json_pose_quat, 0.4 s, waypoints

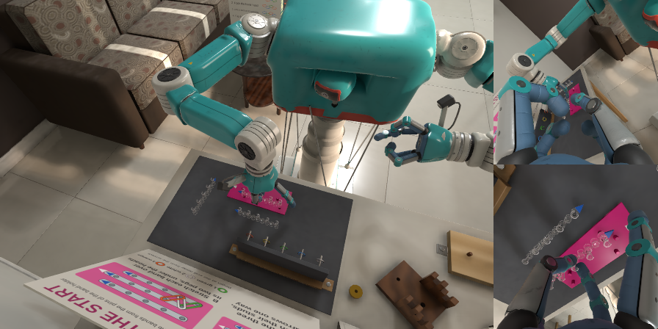R 495 -153 45, -1 0 -100, -100 9 1, 2, tips 0 -7 123, 83 0 118, 0 8 123, -83 0 118. L 368 91 181, -10 -98 -16, -99 10 6, 6, tips 0 0 123, 19 0 91, 0 -19 91, -19 0 91. Base. Camera 831 -58 649, -56 -21 -80, -27 96 -6
{"right": {"position": [0.495, -0.153, 0.045], "rotation": [0.003, 0.675, -0.738, -0.002], "gripper": 0.002, "thumb": [0.000, -0.007, 0.123], "index": [0.083, 0.000, 0.118], "middle": [0.000, 0.008, 0.123], "ring": [-0.083, 0.000, 0.118]}, "left": {"position": [0.368, 0.091, 0.181], "rotation": [0.495, 0.526, -0.551, 0.419], "gripper": 0.006, "thumb": [0.000, 0.000, 0.123], "index": [0.019, 0.000, 0.091], "middle": [0.000, -0.019, 0.091], "ring": [-0.019, 0.000, 0.091]}, "base": [0.000, 0.000, 0.000]}

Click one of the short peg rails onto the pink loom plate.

{"right": {"position": [0.493, -0.153, 0.039], "rotation": [0.013, 0.675, -0.737, -0.015], "gripper": 0.000, "thumb": [0.000, -0.003, 0.121], "index": [0.084, 0.000, 0.117], "middle": [0.000, 0.002, 0.121]}, "left": {"index": [0.019, 0.000, 0.090], "ring": [-0.019, 0.000, 0.090]}}
